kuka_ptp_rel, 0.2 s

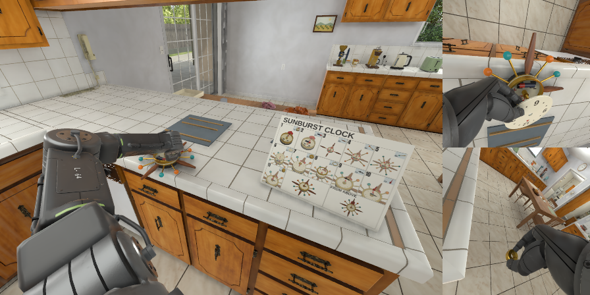R joints 81 19 -80 44 51 -63 51, 742 -202 107, 0 0 -100, 95 -32 0, 8, tips 12 26 104, 12 55 106, 5 38 53, -9 36 47, -18 35 42. L joints 9 93 -32 83 45 -54 -90, 402 749 116, 33 94 -11, 2 11 99, 0, tips 13 -33 104, 20 -44 106, 5 -44 105, -8 -33 51, -17 -32 46. Torso joints 799. Base. Head 48 33. Camera 114 68 570, 56 62 -54, 74 -67 0

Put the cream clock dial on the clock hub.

R: GRIP(0.0)
R: SET_thumb({thumb_x 1.8, thumb_y 0.1, thumb_z -0.1})
L: PTP_REL {A1 -0.01, A2 -0.29, A3 0.07, A4 -0.78, A5 0.10, A6 0.18, A7 -0.33}
